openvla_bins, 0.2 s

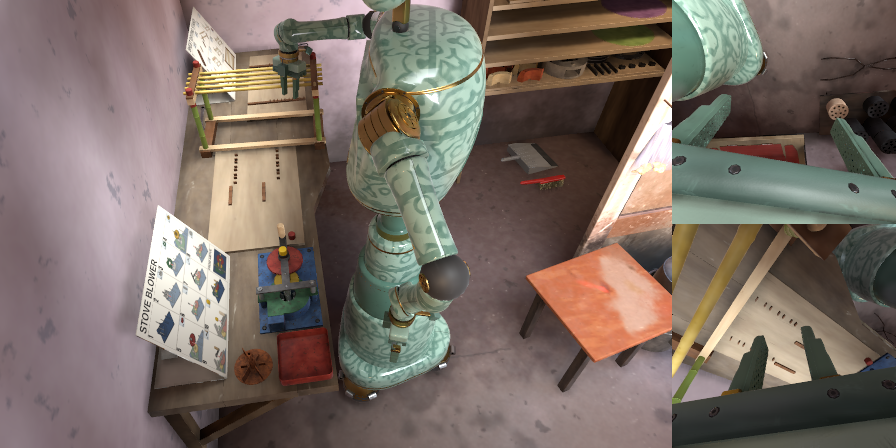R -161 -462 1725, -3 76 65, 83 38 -41, 38. L 169 320 1364, -1 64 77, -20 75 -63, 110. Base. Camera 2020, -4 -68 -73

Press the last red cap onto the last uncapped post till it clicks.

126 164 117 126 121 124 88 128 128 128 128 128 128 255 128 128 128
